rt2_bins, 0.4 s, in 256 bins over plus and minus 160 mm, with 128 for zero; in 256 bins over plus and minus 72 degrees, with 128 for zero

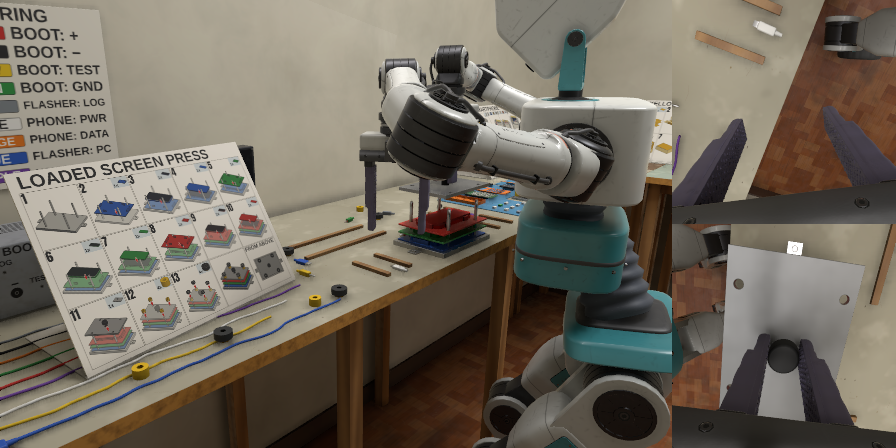R 318 -65 162, 0 0 -100, 94 -34 0, 29. L 328 243 127, 0 0 -100, -99 -17 0, 80. Base. Camera 42 1080 390, 42 -86 -28, -90 -44 -1

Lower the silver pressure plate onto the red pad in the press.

0 129 126 115 128 128 128 222 144 147 120 128 128 147 176 128 128 128
